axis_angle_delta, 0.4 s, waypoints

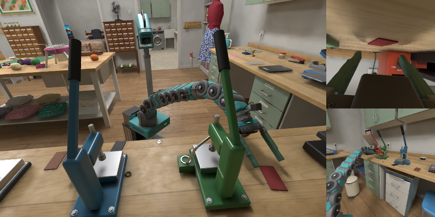R 917 -257 840, 74 -51 -44, 56 83 0, 80. Camera 908 -711 1237, -59 63 -50, 75 66 -5

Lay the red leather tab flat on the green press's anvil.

position: 1.1 -0.2 -2.5; rotation: 0.04 0.45 -0.89 0.2; gripper: 7.0
